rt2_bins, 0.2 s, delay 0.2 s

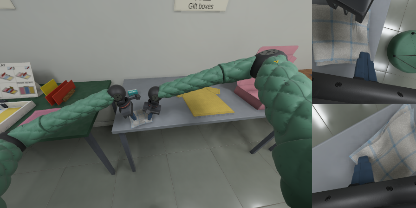R 658 -1 16, 3 21 -98, 17 96 21, 0. L 621 94 63, 5 -30 -95, -100 -9 -2, 0. Base. Camera 148 -6 550, 78 -6 -62, -8 -100 0

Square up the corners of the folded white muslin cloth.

0 128 128 128 128 128 128 255 129 125 126 117 127 133 254 128 128 128
